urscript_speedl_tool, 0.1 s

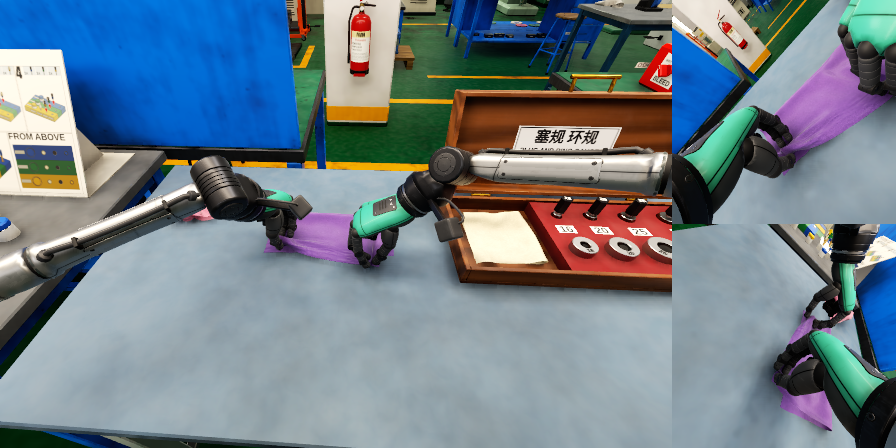R 60 427 348, 1 100 0, -99 1 10, 2, tips 15 37 125, 24 55 126, 6 54 125, -10 40 66, -21 40 59. L -109 422 399, -1 100 0, -27 0 -96, 17, tips 15 -30 124, 24 -63 125, 7 -60 125, -10 -40 66, -21 -39 60. Base. Head 4 36. Camera 443, -1 70 72, 100 1 0

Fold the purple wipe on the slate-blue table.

speedl(in_tool([0.000, 0.000, 0.000, 0.00, 0.00, 0.00]), a=5) # right
rq_move(254) # right
set_thumb([0.000, 0.000, 0.000]) # right
set_index([0.001, -0.018, 0.002]) # right
set_middle([0.000, -0.012, 0.002]) # right
set_ring([0.000, 0.000, 0.000]) # right
set_little([0.000, 0.000, 0.000]) # right
speedl(in_tool([0.000, 0.000, 0.000, 0.00, 0.00, 0.00]), a=5) # left
rq_move(230) # left
set_thumb([-0.002, -0.013, 0.000]) # left
set_index([0.000, 0.013, 0.000]) # left
set_middle([0.000, 0.016, 0.000]) # left
set_ring([0.000, 0.000, 0.000]) # left
set_little([0.000, 0.000, 0.000]) # left
set_base([0.000, 0.000, 0.00])
set_head([0.00, 0.00])
